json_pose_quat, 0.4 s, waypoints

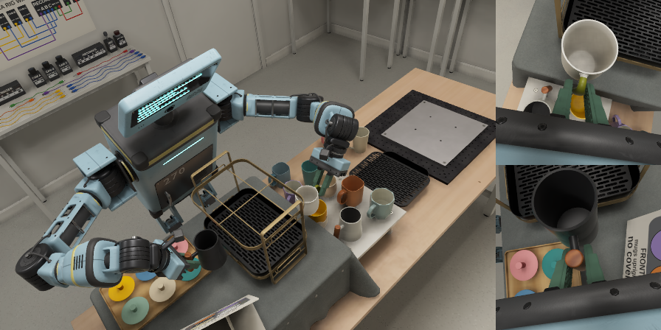R 470 -220 355, -1 55 -83, 100 0 -1, 18. L 561 210 347, 2 -58 -82, -100 -2 -1, 19. Base. Camera 1076 -361 1237, -60 39 -69, 66 73 -16
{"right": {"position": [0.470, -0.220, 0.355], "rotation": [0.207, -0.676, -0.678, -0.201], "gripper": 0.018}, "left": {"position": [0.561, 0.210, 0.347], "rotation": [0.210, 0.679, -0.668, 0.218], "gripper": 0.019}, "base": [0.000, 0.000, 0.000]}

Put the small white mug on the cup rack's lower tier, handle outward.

{"right": {"position": [0.469, -0.160, 0.358], "rotation": [0.207, -0.676, -0.678, -0.202], "gripper": 0.000}, "left": {"position": [0.561, 0.150, 0.348], "rotation": [0.213, 0.679, -0.667, 0.220], "gripper": 0.000}}
